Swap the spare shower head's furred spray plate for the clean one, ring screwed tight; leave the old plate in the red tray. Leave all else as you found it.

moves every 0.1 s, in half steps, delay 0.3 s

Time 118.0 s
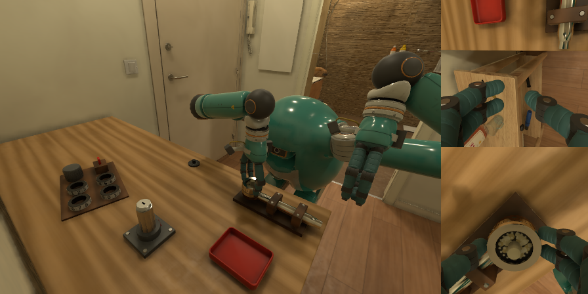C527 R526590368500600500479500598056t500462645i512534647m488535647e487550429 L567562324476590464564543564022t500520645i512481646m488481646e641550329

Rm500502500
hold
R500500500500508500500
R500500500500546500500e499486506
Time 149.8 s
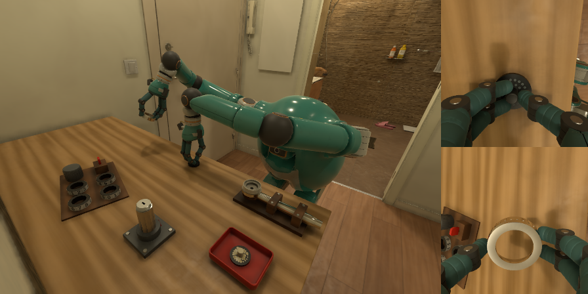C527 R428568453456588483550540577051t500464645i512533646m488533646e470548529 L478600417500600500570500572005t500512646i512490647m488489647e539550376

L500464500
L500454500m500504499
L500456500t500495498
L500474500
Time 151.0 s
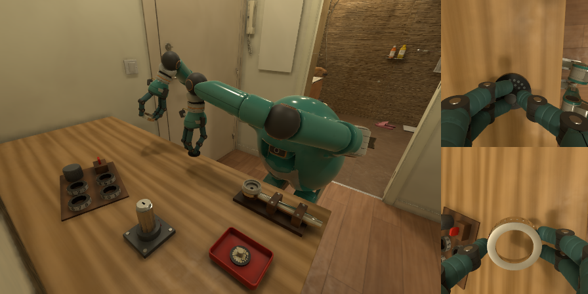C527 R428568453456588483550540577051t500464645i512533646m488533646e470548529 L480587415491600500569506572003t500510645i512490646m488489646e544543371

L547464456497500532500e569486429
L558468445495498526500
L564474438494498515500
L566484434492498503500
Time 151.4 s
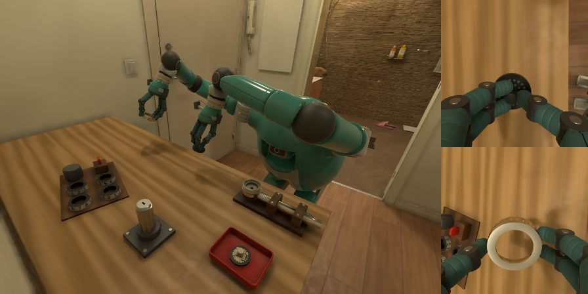C527 R428568453456588483550540577051t500464645i512533646m488533646e470548529 L487579408466594500565524572003t500510645i512490646m488489646e556537355

L566492432492498493500
L565496430494498482500
L560500436498500471500e544496479
L551502445502500466500
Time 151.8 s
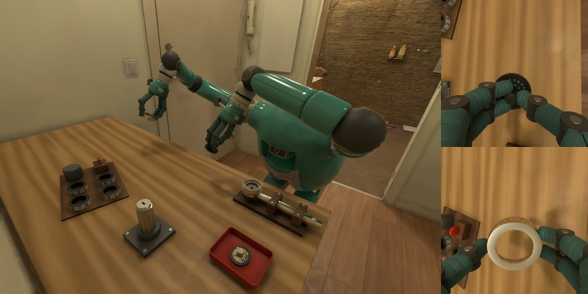C527 R428568453456588483550540577051t500464645i512533646m488533646e470548529 L500573395453588496560536571003t500510645i512490646m488489646e573536341

L543502451503498465500
L539504455505498464500
L535506458508500464500
L533508462508500468500e509496498
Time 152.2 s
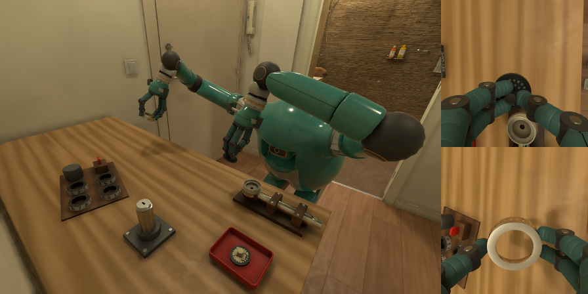C527 R428568453456588483550540577051t500464645i512533646m488533646e470548529 L514573381470595494566525571003t500510645i512490646m488489646e583536335

L532508466504500479500e525488496
L526508472501500492500e525494493
L515506483500500497500e515502493
L505502494e506500498
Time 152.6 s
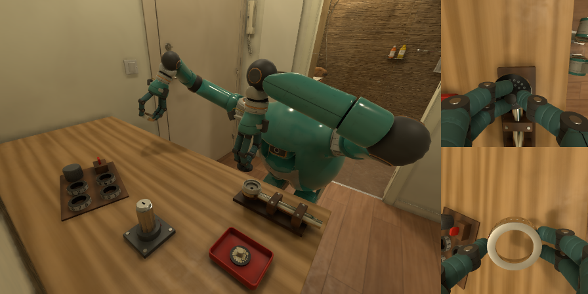C527 R428568453456588483550540577051t500464645i512533646m488533646e470548529 L522574372496600499569504572003t500510645i512490646m488489646e585537334

hold
hold
L501526502
L504548505
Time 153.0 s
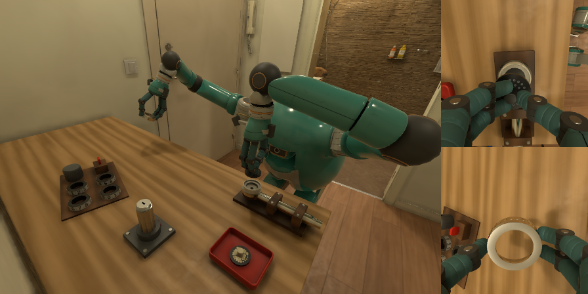C527 R428568453456588483550540577051t500464645i512533646m488533646e470548529 L526575368500600500569500572003t500510645i512490646m488489646e589536333

L502546503
L501532502
L500522500
L500514500
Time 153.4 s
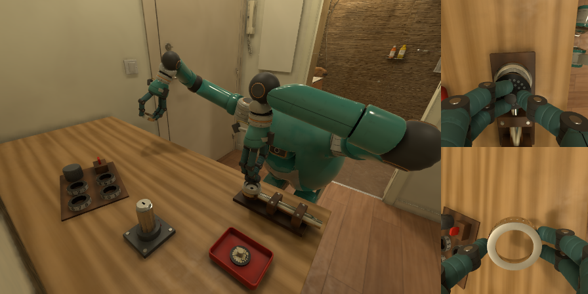C527 R428568453456588483550540577051t500464645i512533646m488533646e470548529 L527582368500600500569500572003t500510645i512490646m488489646e589539332

L500512500
L500510500
hold
L498506501t500496499m500505498
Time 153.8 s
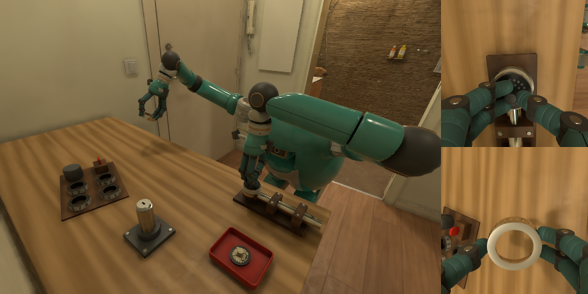C527 R428568453456588483550540577051t500464645i512533646m488533646e470548529 L527586368500600500569501572003t500510645i512491646m488489647e589541330

hold
hold
Lt500498499i500502499m500502499
Lt500500499i500501500m500500501
Lt500502500i500498500m500498500
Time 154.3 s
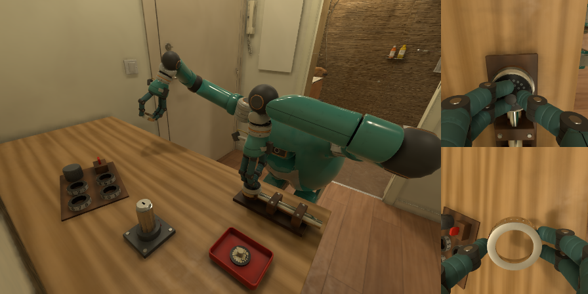C527 R428568453456588483550540577051t500464645i512533646m488533646e470548529 L527587368500600500569501572004t500511645i512491646m488489647e590542330

Lt500503500i500497500m500497500
Lt500504500i500496500m500496500
hold
Lm500497500
Lt500502501
L500490500t500507501i500495500m500493500
L500472500t500509501m500495500
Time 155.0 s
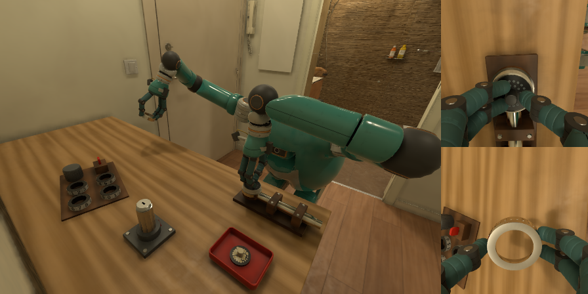C527 R428568453456588483550540577051t500464645i512533646m488533646e470548529 L527587369500600500569500572010t500514645i512487646m488486647e589542330

L500458500t500505500i500495500m500498500
L500456500t500501500e500476510
L500466500
L500484500
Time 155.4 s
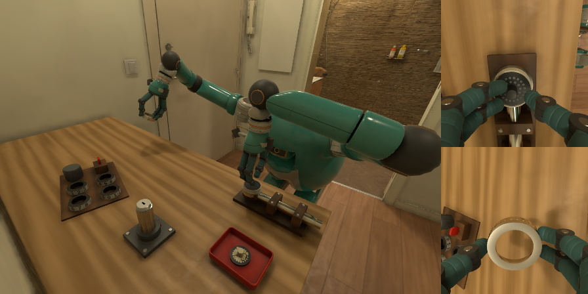C527 R428568453456588483550540577051t500464645i512533646m488533646e470548529 L527583368500600500569500572022t500521646i512483646m488480647e589541331

hold
hold
hold
R523500480502496499500 L510486490495500509500t500508500i500492500m500491500
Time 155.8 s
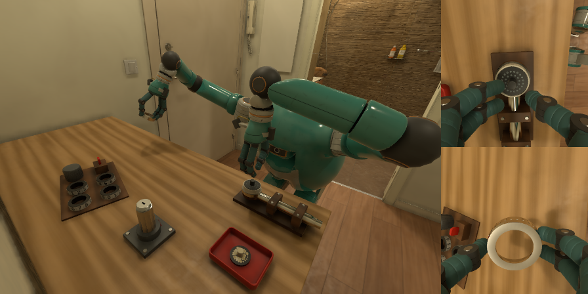C527 R428568453456588483550540577051t500464645i512533646m488533646e470548529 L527578368499600500569500572022t500520646i512481646m488481647e589537332

R548502458503490498500 L521472481489500519500t500517500i500483500m500483500
R566502442502486496500 L529466475484500525500t500517500i500482500m500482500
R574502435499482496500 L531466471484500528500
R578502435496482495500e484492459 L536466465484500528500
R579502432495482496500 L544466456481500527500
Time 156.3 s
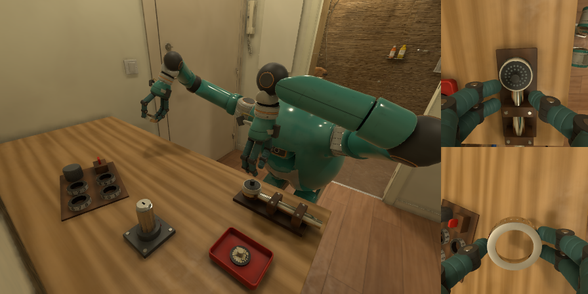C527 R433568448457589482547539579051t500464645i512533646m488533646e468548526 L529574366493600496569508572036t500527646i512474647m488474647e594536331

R579502432495482496500 L552468447481500522500
R579504432496480495500 L560472436484498512500
R577504433496480495500 L560482431488498501500e582512505
R577502433496482495500e489492433 L562490430491498492500
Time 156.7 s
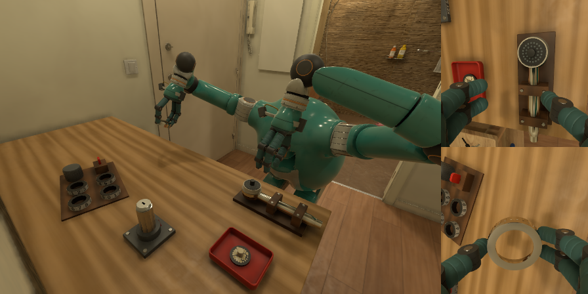C527 R450568434462589475537539584051t500464645i512533646m488533646e464547516 L536567358472594482565533569059t500538646i512462646m488462647e611536329

R579502432496482495500e492488428 L563494428493496488500
R577502430496482495500e496490422 L562498430492496486500
R576504431496482495500e500492422 L558500435491498489500
R577504433496482495500 L552500440492498493500
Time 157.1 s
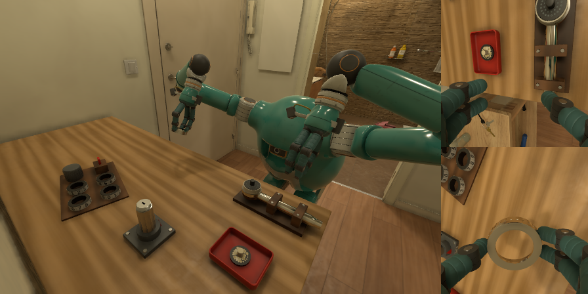C527 R468569418469590468526541588051t500464645i512533646m488533646e460546502 L550562343469591473563541566059t500538646i512462646m488462647e629539329

R577502433496482498500 L540500454493498498500
R577502433496482498500 L528500468493498500500
R577502430498482497500 L515500483
R576502431501482494500e525490420 L505500496
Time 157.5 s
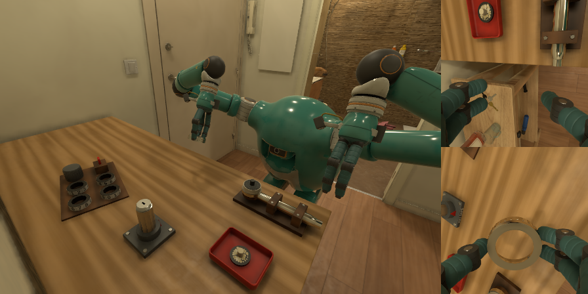C527 R486570403477589462515542589051t500464645i512533646m488533646e460544484 L563562328476591467565540565059t500538646i512462646m488462647e641543331

R574502433511482494500
R573502434521484494500
R563504441528486491500
R552504450531488491500
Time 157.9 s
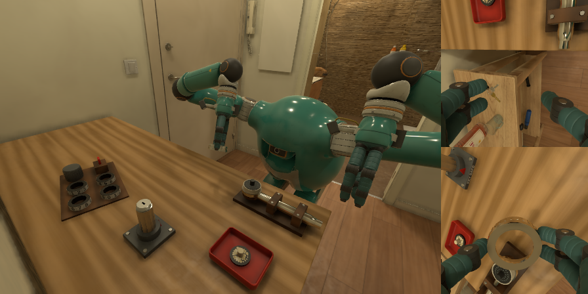C527 R503570388485590458504543590051t500464645i512533646m488533646e464543465 L567562324476590464564542564059t500538646i512462646m488462647e645544333

R544506459532490493500 L500500500
R539508462534492492500 L500500500
R534506466530492492500e562486447
R530508470521494494500e555480463
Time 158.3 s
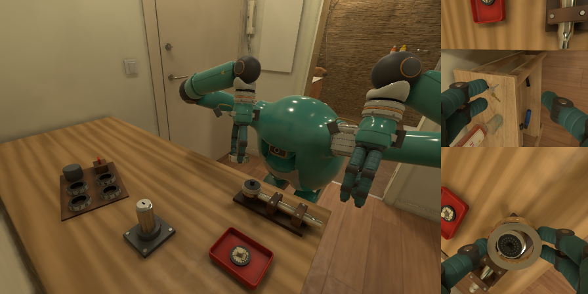C527 R518571375494597476496523597051t500464645i512533646m488533646e477540444 L567562324477590464564542564059t500538646i512462646m488462647e645544333

R518504484510498497500e532484483
Re509496495
hold
hold
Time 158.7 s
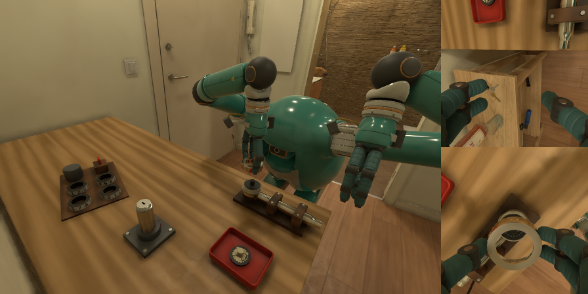C527 R526573368500600499491501600051t500464645i512533646m488533646e490538431 L567562324477590464564542564059t500538646i512462646m488462647e645544333

R499518498
R499538498
R497546500
R498542501t500518497m500483496
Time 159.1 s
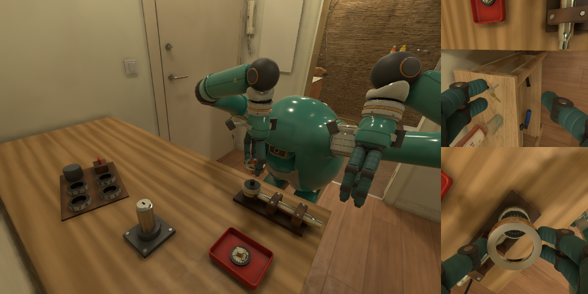C527 R527573368500600500491500600051t500464645i512533646m488533646e492537431 L567562324476590464564542564059t500538646i512462646m488462647e645544332

R501534502
R500526500
R500520500
R500518500e495502504
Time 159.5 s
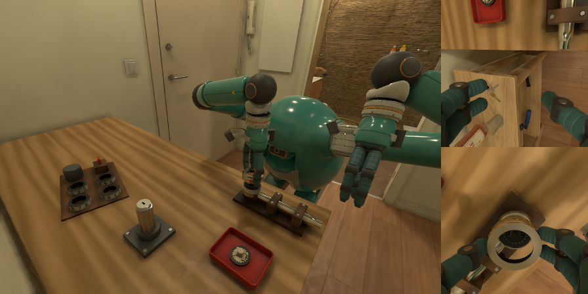C527 R526582368500600500491500600051t500464645i512532646m488533646e489542430 L567562324476590464564542564059t500538646i512462646m488462647e645544332

R500518500
R500516500
R500514500
hold
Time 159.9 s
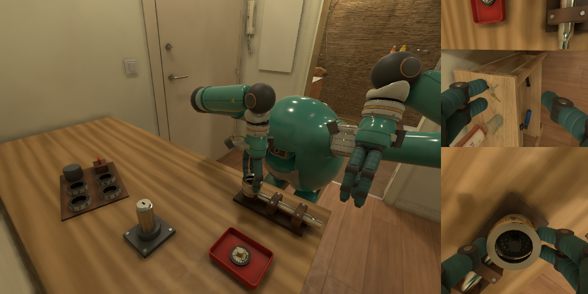C527 R526587368500600500491500600051t500464646i512532646m488533646e487544430 L567562324476590464564542564059t500538646i512462646m488462647e645544332

hold
R499504498500546500500
R499504498502592499500
R499502498502606499500e502484506
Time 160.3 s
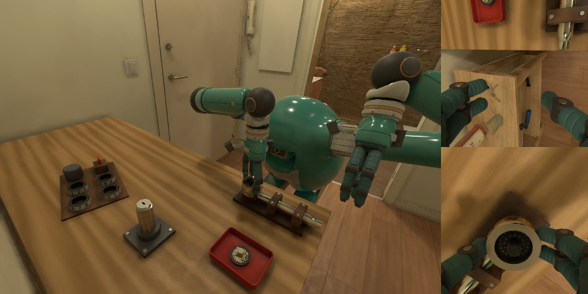C527 R527589368500600500491500600051t500463646i512532646m488532646e487545430 L567562324476590464564542564059t500538646i512462646m488462647e645544333

R498502497502610499500
R499504498502610499500
R499502498502610499500e504482505
R498502497502608499500
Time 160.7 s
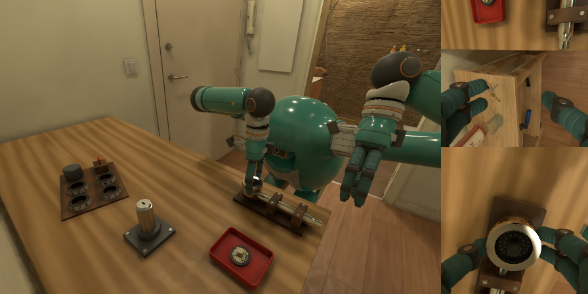C527 R527589368500600500543500590051t500464646i512532646m488533646e487543431 L567562324476590464564542564059t500538646i512462646m488462647e645544333

R498502497502610499500t500519496i500487498m500485497
R499502498502612499500e505482506
R499502498502610499500
R499502498502608499500e508478507
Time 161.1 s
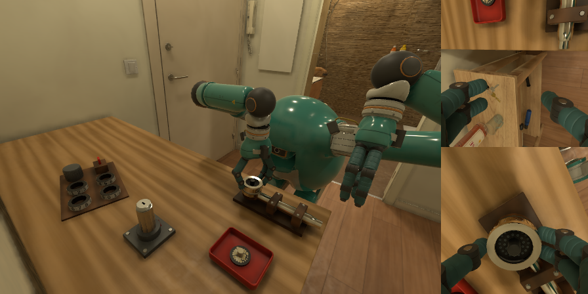C527 R527589368500600500595500531051t500464646i512532646m488533646e488540432 L567562324476590464564542564059t500538646i512462646m488462647e645544333

R499502498502610499500
R499502498502610499500
R498502497500610497500e508478507
R499502498499608498500
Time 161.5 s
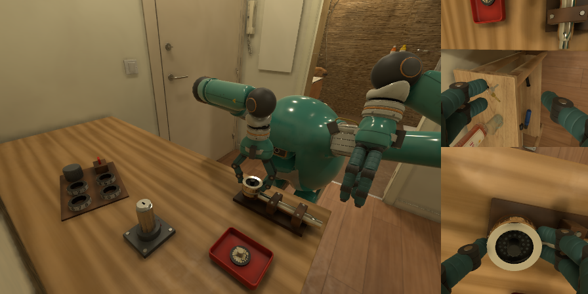C527 R527589368500600500587500451051t500464646i512532646m488533646e489535433 L567562324476590464564542564059t500538646i512462646m488462647e645544333

R499502498500608500500
R499502498502608499500
R499502498502608499500
R499502498502608499500
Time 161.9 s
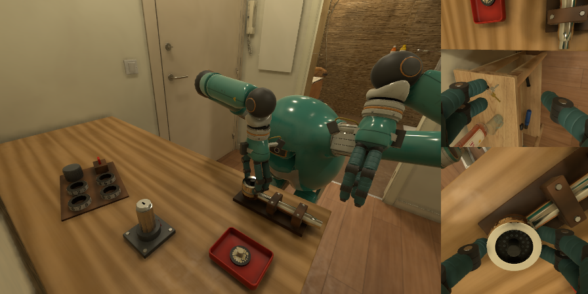C527 R527590368500600500523500403051t500464646i512532646m488533646e491531434 L567562324476590464564542564059t500538646i512462646m488462647e645544333

R499502498502610499500e498502501
R499502498502610499500
R497502500502610499500e496506501
R500502500500608500500
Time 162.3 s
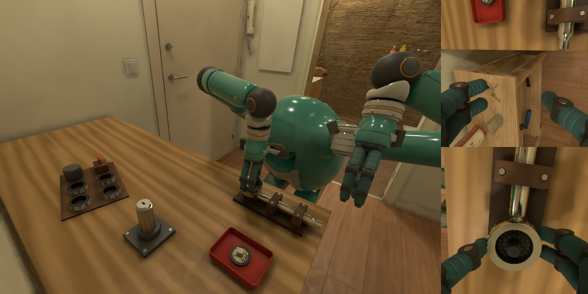C527 R527590368500600500445500416051t500464646i512532646m488533646e493528435 L567562324476590464564542564059t500538646i512462646m488462647e645544333

R500502500502606499500t500518496m500485497e497504500
R500502500500608497500
R500502500500600497500
R500502500502562499500
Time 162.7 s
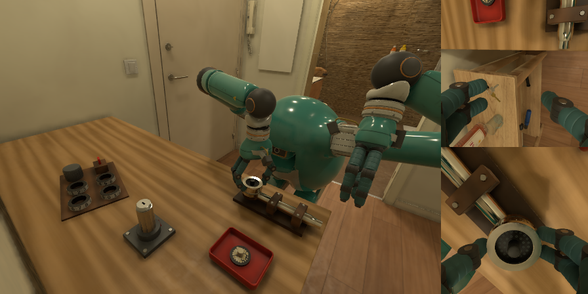C527 R527590368500600500401500484051t500464646i512532646m488533646e493528435 L567562324476590464564542564059t500538646i512462646m488462647e645544333

R502502499502522499500
hold
hold
Rt500509499i500493499m500492499
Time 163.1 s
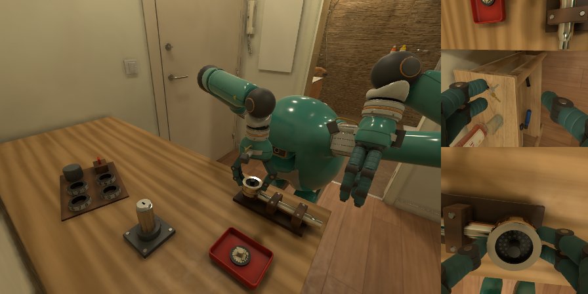C527 R526590368500600500413500549051t500464646i512532646m488533646e494527435 L567562324476590464564542564059t500538646i512462646m488462647e645544333

R500500500t500501500i500499500m500499500
Rt500498500i500501500m500501500
Rt500498500i500503500m500503500
Rt500497500i500504500m500504500
Rt500496500i500506500m500505500
Rt500497499
Rt500499499
hold
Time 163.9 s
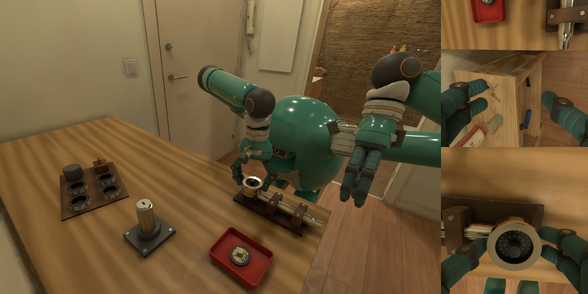C527 R526590368500600500413500550057t500461646i512535646m488536646e494527435 L567562324476590464564542564059t500538646i512462646m488462647e645544333

hold
R500498500498476501500
R500498500498434501500
R500500500498404501500e489518496
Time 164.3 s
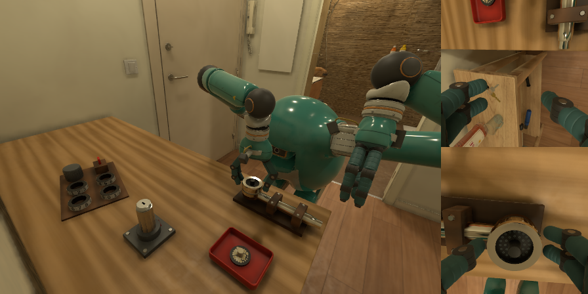C527 R526590368500600500413500550064t500459645i512540646m488540646e494527435 L567562324476590464564542564059t500538646i512462646m488462647e645544333

R500502500498392501500
R498500501498392501500
R498500501500392500500e491520495
R500500500498392501500
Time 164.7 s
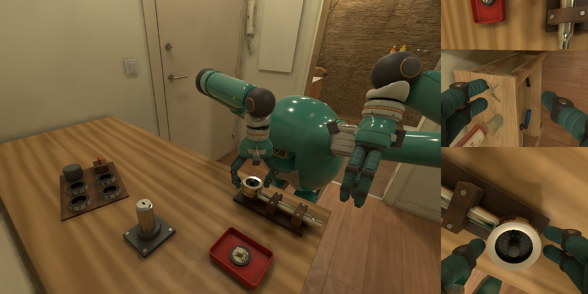C527 R526590368500600500400500499064t500459645i512540646m488540646e492530435 L567562324476590464564542564059t500538646i512462646m488462647e645544333

R500500500498392501500
R500502500500394503500e495518494
R500502500498394501500
R500500500498392501500
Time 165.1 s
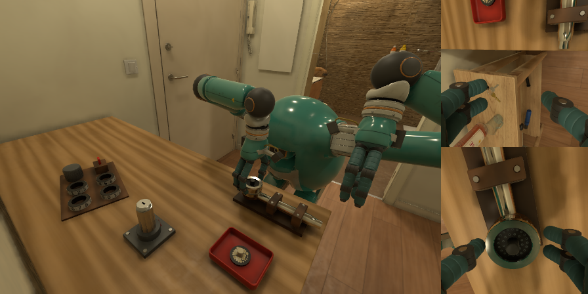C527 R526590368500600500433500426064t500459645i512540646m488540646e489534434 L567562324476590464564542564059t500538646i512462646m488462647e645544333

R500500500498392501500e496514495
R500500500498392501500
R500500500500392503500
R500502500501394502500e500516493
